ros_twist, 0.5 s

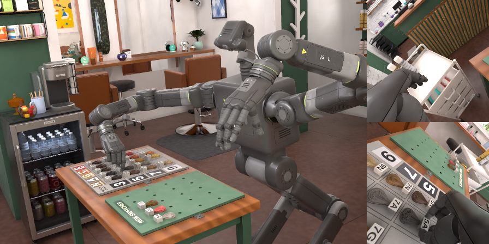R 472 -273 878, 0 0 -100, 0 100 0, 9, tips 15 30 124, 16 64 125, 7 45 63, -11 43 56, -22 42 50. L 440 433 1149, 0 0 -100, -100 0 0, 96, tips 15 12 123, 21 -106 124, 4 -106 125, -13 -107 122, -28 -104 102. Base. Camera 1007 1127 1430, -50 -83 -26, -84 53 -8

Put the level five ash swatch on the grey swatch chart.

right_twist: {linear: {x: 0.001, y: 0.001, z: 0.003}, angular: {x: 0.02, y: 0.00, z: 0.00}}
right_gripper: {position: 0.014}
right_thumb: {thumb_x: -0.004, thumb_y: -0.035, thumb_z: 0.008}
right_index: {index_x: -0.005, index_y: 0.032, index_z: 0.009}
right_middle: {middle_x: 0.000, middle_y: 0.000, middle_z: 0.000}
right_ring: {ring_x: 0.000, ring_y: 0.000, ring_z: 0.000}
right_little: {little_x: 0.000, little_y: 0.000, little_z: 0.000}
left_twist: {linear: {x: 0.000, y: 0.000, z: 0.000}, angular: {x: 0.00, y: 0.00, z: 0.00}}
left_gripper: {position: 0.096}
left_thumb: {thumb_x: 0.000, thumb_y: 0.000, thumb_z: 0.000}
left_index: {index_x: 0.000, index_y: 0.000, index_z: 0.000}
left_middle: {middle_x: 0.000, middle_y: 0.000, middle_z: 0.000}
left_ring: {ring_x: 0.000, ring_y: 0.000, ring_z: 0.000}
left_little: {little_x: 0.000, little_y: 0.000, little_z: 0.000}
cmd_vel: {linear: {x: 0.000, y: 0.000}, angular: {z: 0.000}}
